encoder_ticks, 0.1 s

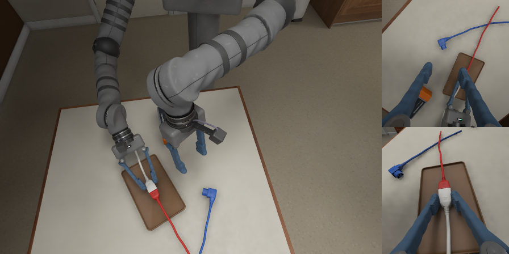R joints 44 20 -43 69 -135 50 -34, 753 -79 29, 59 54 -60, 67 -74 0, 26. L joints 95 2 -93 41 -130 109 59, 719 68 210, 14 13 -98, 81 -58 4, 59. Camera 952 126 763, -51 -12 -85, -17 98 -3
2548,2279,1563,2828,508,2619,1657,26,3126,2071,984,2518,567,3286,2716,59

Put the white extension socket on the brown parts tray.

2547,2280,1563,2828,508,2618,1657,1,3125,2071,985,2518,567,3286,2717,59
